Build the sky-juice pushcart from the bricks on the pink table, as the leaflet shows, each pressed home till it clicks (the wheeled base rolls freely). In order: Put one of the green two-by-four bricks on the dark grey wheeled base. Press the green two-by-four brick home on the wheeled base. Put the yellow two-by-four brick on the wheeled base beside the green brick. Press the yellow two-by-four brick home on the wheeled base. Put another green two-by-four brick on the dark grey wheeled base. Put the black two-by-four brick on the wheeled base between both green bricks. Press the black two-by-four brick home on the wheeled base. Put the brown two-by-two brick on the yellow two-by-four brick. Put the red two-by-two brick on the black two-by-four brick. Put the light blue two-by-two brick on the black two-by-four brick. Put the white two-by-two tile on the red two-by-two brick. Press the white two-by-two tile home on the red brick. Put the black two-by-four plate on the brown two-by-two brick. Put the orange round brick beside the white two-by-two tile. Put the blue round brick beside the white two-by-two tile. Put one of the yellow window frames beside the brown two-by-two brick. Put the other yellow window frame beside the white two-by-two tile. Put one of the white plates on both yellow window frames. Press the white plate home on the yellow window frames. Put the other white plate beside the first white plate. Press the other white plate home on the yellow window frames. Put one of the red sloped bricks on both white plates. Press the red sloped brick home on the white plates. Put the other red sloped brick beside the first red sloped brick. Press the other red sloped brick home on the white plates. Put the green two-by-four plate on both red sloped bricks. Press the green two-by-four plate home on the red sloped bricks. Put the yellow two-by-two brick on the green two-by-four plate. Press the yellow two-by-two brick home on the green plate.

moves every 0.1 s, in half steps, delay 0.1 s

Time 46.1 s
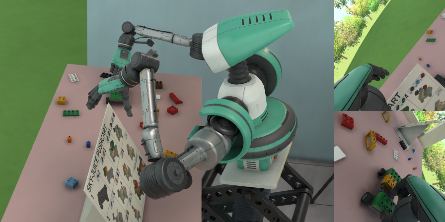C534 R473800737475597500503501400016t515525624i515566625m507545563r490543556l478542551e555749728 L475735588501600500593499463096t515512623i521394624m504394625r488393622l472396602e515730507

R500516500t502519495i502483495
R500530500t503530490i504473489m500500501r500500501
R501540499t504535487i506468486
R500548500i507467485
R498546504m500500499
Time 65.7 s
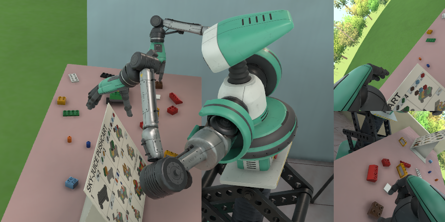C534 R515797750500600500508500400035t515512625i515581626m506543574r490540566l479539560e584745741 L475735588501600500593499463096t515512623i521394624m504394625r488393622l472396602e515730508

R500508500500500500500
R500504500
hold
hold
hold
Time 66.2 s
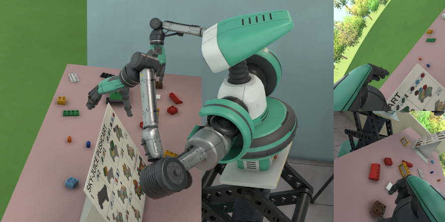C534 R516800750501600500508500400035t515512625i515581626m506543574r490540566l479539560e584745741 L475735588501600500593499463096t515512623i521394624m504394625r488393622l472396602e515730508

R501512504t500507500i500495500
R501526507500502500500
R501536507i500495500
R500532506501502501500t500505499i500494499
R501526501t500505500i500494500
R501518501t500504500i500495500
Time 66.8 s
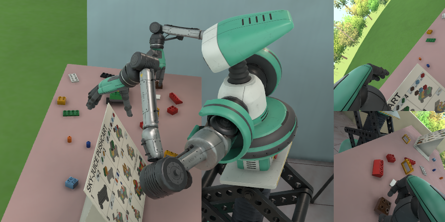C534 R516806752501600500507500400025t515519625i515575626m506543574r490540566l479539560e583748741 L475735588501600500593499463096t515512623i521394624m504394625r488393622l472396602e515730508

R500510500t500504500i500495500
R500504500t500505500i500494500
Rt500505500i500494500
Rt500501499i500498499
Rt500506498i500494498m500500499r500500499l500500499
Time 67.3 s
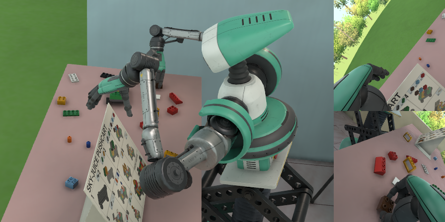C534 R516808752500600501507501400016t515525625i515568626m506543574r490540566l479539560e583748741 L475735588501600500593499463096t515512623i521394624m504394625r488393622l472396602e515730508

Rt501511497i501490497m500500497r500500497l500500497
Rt501514497i501488497
R500494500t501513497m500500497r500500497l501500497
R500484500i502487497m500500497r500500497l501501498e501488501
R497472497m500500497l501501498
R495462494m500500497r500500497l500500498
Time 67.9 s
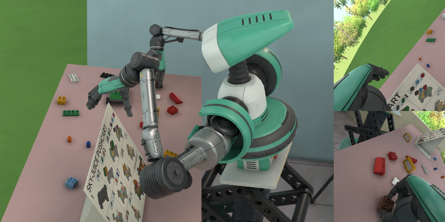C534 R516807752500600501507501400014t515526624i515568625m506543570r490540562l479540556e583748741 L475735588501600500593499463096t515512623i521394624m504394625r488393622l472396602e515730508

R487456485
R476452476m500500497r500500497l500500498
R459456461
R443460446500502500500m500500497r499501498l500501498
R429468434
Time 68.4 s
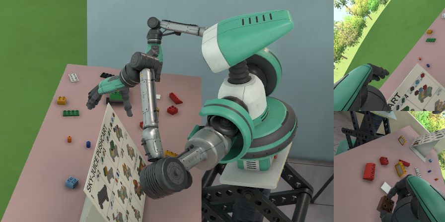C534 R511797747500600501507501400014t515526624i516567625m506543566r491540558l479540553e581745741 L475735588501600500593499463096t515512623i521394624m504394625r488393622l472396602e515730508

R425470430500502500500e446490482
R424474428500502500500m500501498r500501499l500501499e444488478
R427476429e442490475
R426480427500502500500e436494469
R424482428m500501500r500501499e434494463
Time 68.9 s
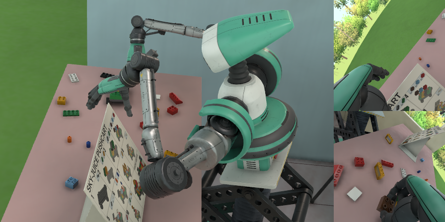C534 R493790730501600501505501400015t515526624i516567625m506544563r490542557l478542551e567743736 L475735588501600500593499463096t515512623i521394624m504394625r488393622l472396602e515730508

R427488431501502501500e437494460
R435498437
R451506452
R470514470
R485518487
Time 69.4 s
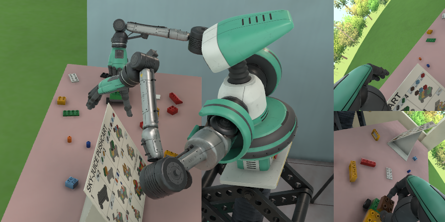C534 R475788713501600501504501400015t515526624i516567625m506545563r490542556l478542551e550742725 L475735588501600500593499463096t515512623i521394624m504394625r488393622l472396602e515730508

R493518495
R497514497
R499510499
R501506499
hold
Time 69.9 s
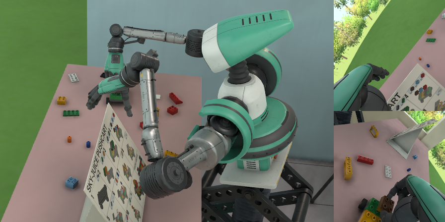C534 R473792712500600501504501400015t515526624i516567625m506545563r490542556l478542551e550744724 L475735588501600500593499463096t515512623i521394624m504394625r488393622l472396602e515730507

hold
hold
R500504506499502501500
R499510511497504500500
R498512510
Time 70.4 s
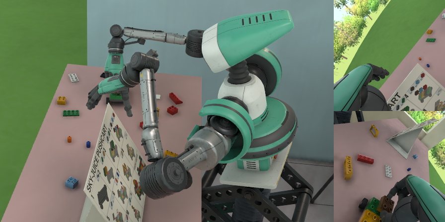C534 R473793712500600501503501400015t515526624i516567625m506545563r490542556l478542551e550744724 L475735588501600500593499463096t515512623i521394624m504394625r488393622l472396602e515730507

R500512503
hold
hold
R500500500
hold
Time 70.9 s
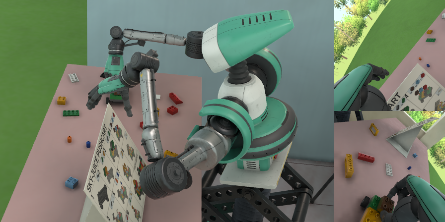C534 R473795713500600500502500400015t515526624i516567625m506545563r490542556l478542551e550745724 L475735588501600500593499463096t515512623i521394624m504394625r488393622l472396602e515730507

hold
R500502500
R500510500t502519495i502481494
R500520500t502523493i503477492
R500528500t502524493i503477492
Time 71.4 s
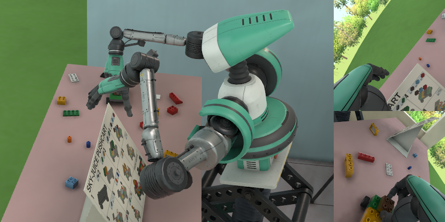C534 R473795713500600500502500400015t515526624i515567625m506545563r490542556l478542551e550745724 L475734588501600500593499463096t515512623i521394624m504394625r488393622l472396602e515730507

R501532501500500500500r500501500
R500528503
R500530503
hold
R498528504
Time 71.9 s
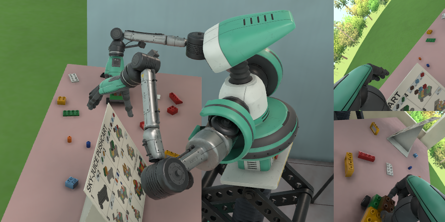C534 R473797713499600500503500400015t515526624i515566625m506545563r490543556l478542551e550746724 L476734587501600500593499463096t515512623i521394624m504394625r488393622l472396602e515730507

R500516506
R498504504
R500502503
hold
hold
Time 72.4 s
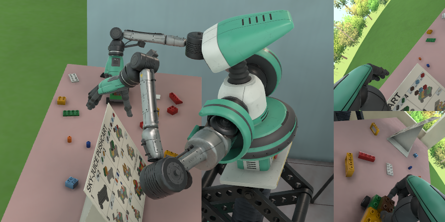C534 R473796713500600500503500400015t515526624i515566625m506545563r490543556l478542551e550746724 L475735588501600500593499463096t515512623i521394624m504394625r488393622l472396602e515731508

hold
hold
hold
hold
hold
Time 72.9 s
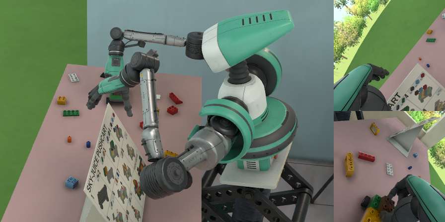C534 R473796713500600500503500400015t515526624i515566625m506545563r490543556l478542551e550746724 L475734588501600500593499463096t515512623i521394624m504394625r488393622l472396602e515730507

R499502501t502519495i503483495
R499500501t501506499i501494499
Rt500499500i500501500
R500500500t500499500
R500498500t500499500i500502500
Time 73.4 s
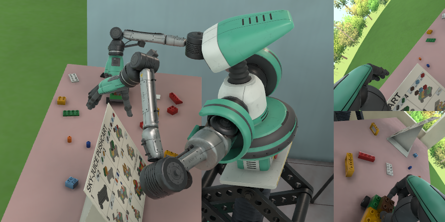C534 R473796713500600500503500400017t515524624i515568625m506545563r490543556l478542551e550746724 L475735588501600500593499463096t515512623i521394624m504394625r488393622l472396602e515730507

R500496500t500498500i500502500
R500490500t500494500i500506500m500499502r500499501l500499501
R501482499t500489500i500511500m500499505r500500503l500500503
R501470499t500490500i500511500m500500506r500499504l500499503e500480503
R501462501m500500506r500497505l501498506
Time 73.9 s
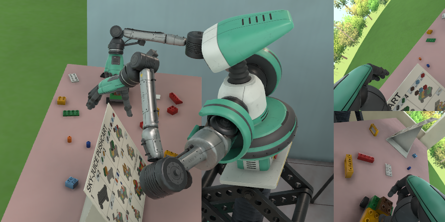C534 R473794713500600500503500400030t515516625i515577625m506544566r490543558l478541553e550745724 L475735588501600500593499463096t515512623i521394624m504394625r488393622l472396602e515730507

R506466500500498500500m500500506r500497504l500499503
R514478498499494499500m500499505r500498504l500500503
R536486492499486499500r500500502l500500502
R560488489500476500500r500500502
R581494488500468500500r500500502l501499502
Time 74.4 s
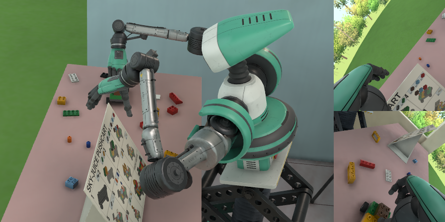C534 R478787712500600500509500400036t515512624i515582625m506543574r490540564l478540558e552742726 L475735588501600500593499463096t515512623i521394624m504394625r488393622l472396602e515730507

R590500486500464500500e560502540
R596506483499462499500r500501501e563502537
R596508483499462499500e562502533
R596512483499462499500e560506527
R596512483499464499500e560504524
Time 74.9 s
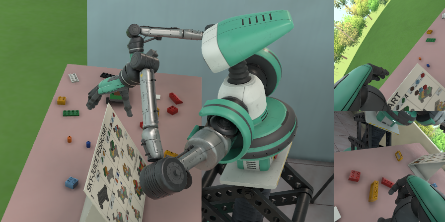C534 R500788709500600500539500408036t515512624i515582625m506543574r490540566l479539560e567743736 L475735588501600500593499463096t515512623i521394624m504394625r488393622l472396602e515731508

R597516482499464499500e560504521
R596520483499464499500e556506517
R590524486499464499500e553504514
R580528487499466499500
R559530490499476499500
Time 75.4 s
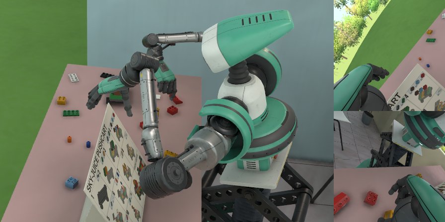C534 R524793704499600500566500424036t515512624i515582625m506543574r490540566l479539560e582744741 L475735588501600500593499463096t515512623i521394624m504394625r488393622l472396602e515730508

R536528495500486500500
R517524498501492499500
R509520498
R501514499
R500510500
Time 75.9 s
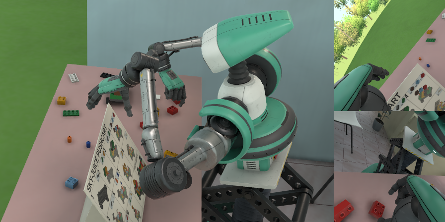C534 R531799703500600500573500432036t515512624i515582625m506543574r490540566l479539560e587745742 L475735588501600500593499463096t515512623i521394624m504394625r488393622l472396602e515731508

hold
hold
hold
R500512503t500505500i500495500
R497526506499502501500
R498536507i500495500
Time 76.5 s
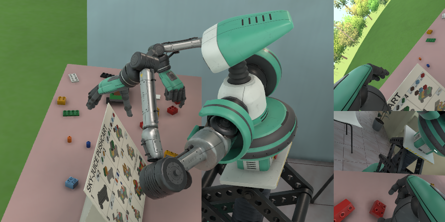C534 R530800703500600500573500432035t515512625i515581625m506543574r490540566l479539560e587746742 L475735588501600500593499463096t515512623i521394624m504394625r488393622l472396602e515731508

R498534504t500504500i500495500
R500528503t500504500
R500520500t500504500i500496500
R500510500500500500500t500504500i500496500
Rt500504500i500496500
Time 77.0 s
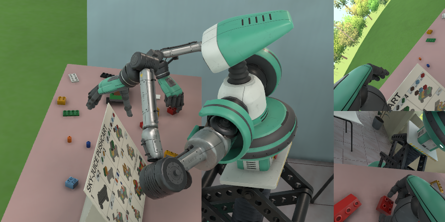C534 R530808704500600500572500431024t515519625i515573625m506543574r490540566l479539560e587748742 L475735588501600500593499463096t515512623i521394624m504394625r488393622l472396602e515731508

Rt500505500i500496500
Rt500505500i500496500
Rt500505500i500496500
Rt500501500i500499500
R500500500t500505499i501495499m500500499r500500499l500500499
R500494500t500510497i501490497m500500497r500500497l500500497
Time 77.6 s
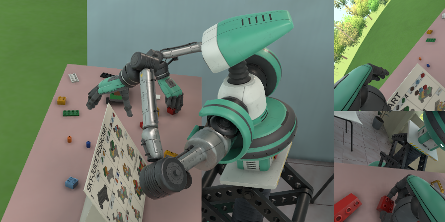C534 R530809704500600500572500431016t515525625i515569626m506543574r490540566l479539560e587748742 L475735588501600500593499463096t515512623i521394624m504394625r488393622l472396602e515731508

R500484500t501513497i502488497l501500497
R501472504500502500500t501512497m500500497r500500497
R501462510500506500500t501513497i501488497m500500497r500500497l501501497
R499452525500512500500m500500497
R497448544500522500500m500500497r500500497l500500498
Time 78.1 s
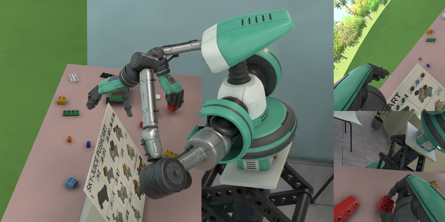C534 R530804705500600500571500430015t515526624i516568625m507544570r491540562l479539556e588747742 L475735588501600500593499463096t515512623i521394624m504394625r488393622l472396602e515731508

R496452561500530500500m500500497r500500497l500500498e528476504
R497460571500536500500
R495466578500540500500m500500497r499501498l500501498
R496474582499540499500
R496474582501540499500
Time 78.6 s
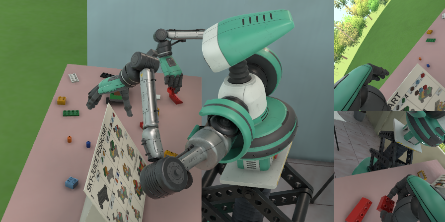C534 R529793720500600499551500414015t515526624i515568625m507544565r490540558l479540553e595743743 L475735588501600500593499463096t515512623i521394624m504394625r488393622l472396602e515730507

R496476582501540499500m500501498r500501499l500501499
R495476580500540500500
R496478582500540500500
R496480582503540500500r500501499
R495482580503540500500
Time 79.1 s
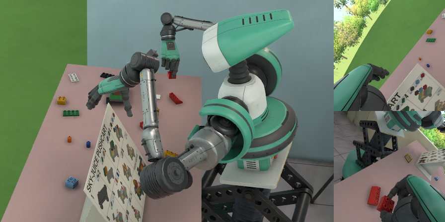C534 R528787741500600499518499402015t515526624i515568625m507545563r490542557l478542551e598741743 L475735588501600500593499463096t515512623i521394624m504394625r488393622l472396602e515730507

R495484580503540500500
R495486580500538500500
R495490572500536500500e489488499
R496494558501530501500e490488501
R497494544503522500500e493494498
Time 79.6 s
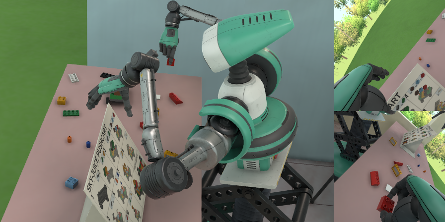C534 R527783762500600499481499402015t515526624i515568625m507545562r490542556l478542551e596739743 L475735588501600500593499463096t515512623i521394624m504394625r488393622l472396602e515731508

R499496528501514499500
R499500517501510499500
hold
hold
R501498499
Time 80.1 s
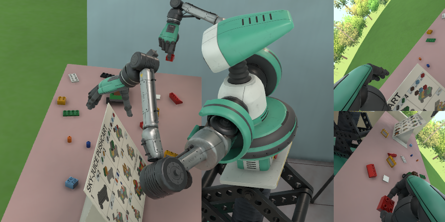C534 R526783768500600499471500404015t515526624i515568625m507545562r490542556l478542551e594739743 L475735588501600500593499463096t515512623i521394624m504394625r488393622l472396602e515730508

hold
R500498500 B500500501
B501500509
B503500525
B506500544
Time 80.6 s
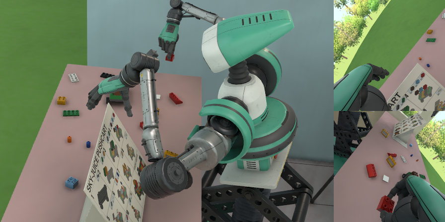C534 R526782768500600500471500404015t515526624i515568625m507545562r490542556l478542551e594739743 L475735587501600500593499463096t515512623i521394624m504394625r488393622l472396602e516730507

B508500559
B509500568
B509501571
B509501568
B508500559
